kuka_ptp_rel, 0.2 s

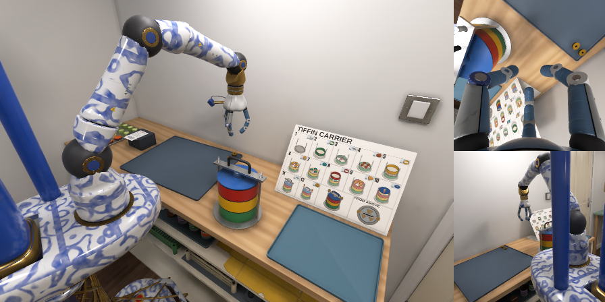R joints -2 30 -1 83 1 67 -25, 569 11 269, -1 1 -100, 90 44 0, 42, tips 0 -29 147, 25 14 146, -25 14 147. Torso joints 580. Base. Camera 23 -621 648, 54 68 -50, 78 -63 0

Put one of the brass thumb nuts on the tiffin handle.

PTP_REL {A1 -4.42, A2 5.42, A3 -0.79, A4 -6.10, A5 0.10, A6 0.45, A7 1.92}
GRIP(41.6)
